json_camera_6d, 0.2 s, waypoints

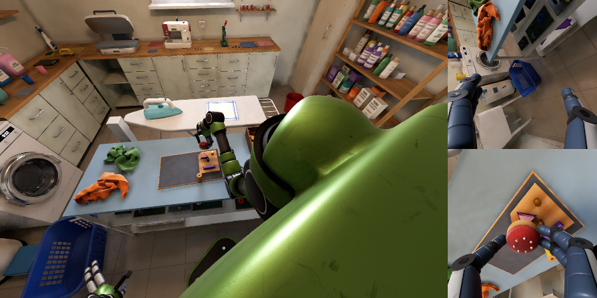R -128 -31 937, -11 70 71, 82 46 -32, 50, tips 0 -34 145, 12 33 146, -12 34 146. L -418 467 540, -59 9 80, 56 77 32, 126, tips 0 75 145, 12 -74 147, -12 -74 147. Base. Head -48 52. Camera 855, 0 -61 -79
{"right": {"position": [-0.128, -0.031, 0.937], "rotation": [0.555, -0.548, 0.626, 0.824, 0.464, -0.325], "gripper": 0.050, "thumb": [0.000, -0.034, 0.145], "index": [0.012, 0.033, 0.146], "middle": [-0.012, 0.034, 0.146]}, "left": {"position": [-0.418, 0.467, 0.540], "rotation": [0.587, -0.636, 0.501, 0.557, 0.767, 0.320], "gripper": 0.126, "thumb": [0.000, 0.075, 0.145], "index": [0.012, -0.074, 0.147], "middle": [-0.012, -0.074, 0.147]}, "base": [0.000, 0.000, 0.000], "head": [-0.838, 0.909]}

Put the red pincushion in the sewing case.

{"right": {"position": [-0.052, -0.046, 0.949], "rotation": [0.539, -0.552, 0.636, 0.834, 0.457, -0.311], "gripper": 0.035, "thumb": [0.000, -0.028, 0.144], "index": [0.012, 0.029, 0.146], "middle": [-0.012, 0.028, 0.145]}, "left": {"position": [-0.419, 0.467, 0.540], "rotation": [0.587, -0.636, 0.501, 0.557, 0.766, 0.320], "gripper": 0.126, "thumb": [0.000, 0.075, 0.145], "index": [0.012, -0.074, 0.147], "middle": [-0.012, -0.074, 0.147]}, "base": [0.000, 0.000, 0.000], "head": [-0.837, 0.908]}
